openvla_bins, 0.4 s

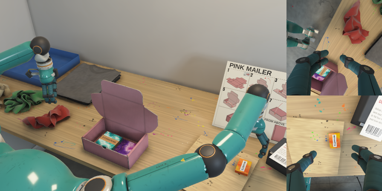R 381 192 1154, 3 83 56, 87 25 -42, 90, tips 0 -55 146, 12 53 147, -12 53 147. L -376 7 1309, 5 82 57, 1 -57 82, 29, tips 0 23 145, 12 -23 147, -12 -23 147. Base. Camera 954, -4 -82 -57

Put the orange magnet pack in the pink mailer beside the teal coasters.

133 157 147 128 133 130 160 128 133 128 128 123 128 128 123 128 128 128 128 128 128 128 58 128 128 128 128 128 128 128 128 128 128 128 128
